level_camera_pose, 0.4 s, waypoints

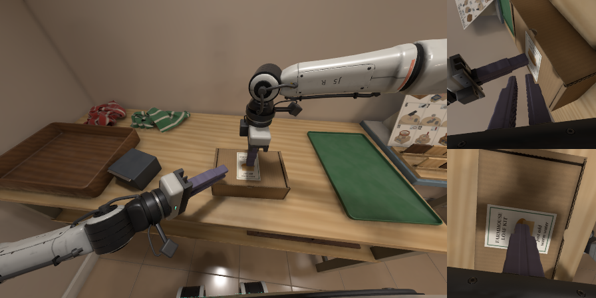R 89 386 313, 0 100 0, -7 0 -100, 0. L -6 350 246, 73 25 63, -30 95 -4, 14. Base. Head -3 46. Camera 488, 0 72 69, 100 0 0
R522596328500600500493500400000 L498587311573525563470595496014 B500500500 E500500

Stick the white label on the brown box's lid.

R522601328500600499494499400000 L489582313580531551456589514014
